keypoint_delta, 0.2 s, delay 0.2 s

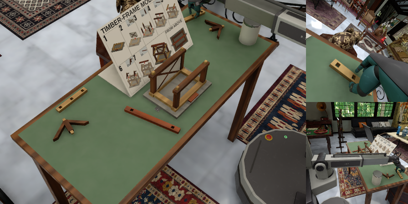R 228 1159 1572, 1 100 1, -58 0 82, 15, tips 15 23 122, 15 70 123, 6 36 87, -8 31 78, -18 32 70. Base. Camera 1188, 0 78 63, 100 0 0

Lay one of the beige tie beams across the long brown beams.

R501513499492501509505501492t500506500i501492499m500500500r500500499l501500500
